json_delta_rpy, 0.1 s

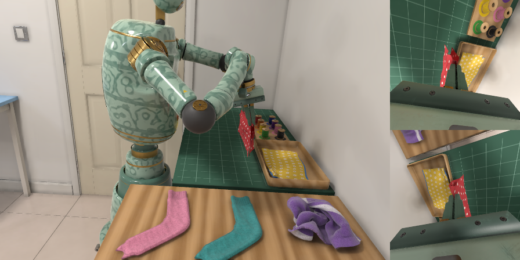R 441 -229 197, 26 1 -96, -96 -1 -26, 2. L 441 -39 192, 26 1 -97, 97 0 26, 2. Base. Camera 270 -1186 521, -3 93 -36, 100 5 4

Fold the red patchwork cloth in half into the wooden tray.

{"right": {"position": {"x": 1.1, "y": -3.3, "z": 0.8}, "grip": 0.00}, "left": {"position": {"x": 0.5, "y": -3.4, "z": 0.4}, "rotation": {"roll": 0.3, "pitch": -0.5, "yaw": -0.2}, "grip": 0.03}}
